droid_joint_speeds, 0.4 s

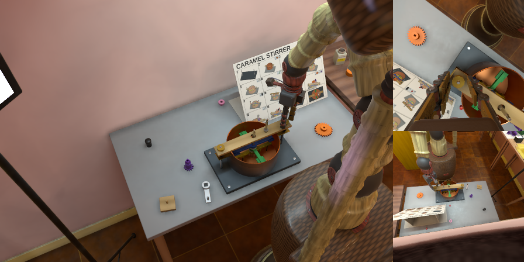R joints 24 1 40 112 -1 27 133, 401 -164 977, -1 0 -100, -41 91 0, 39. Torso joints 309. Camera -149 565 2067, 52 -31 -79, -59 -81 -7

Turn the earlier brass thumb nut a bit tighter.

[-0.05, -0.11, -0.08, 0.05, 0.01, 0.13, -0.04, 0.71, 0.000]
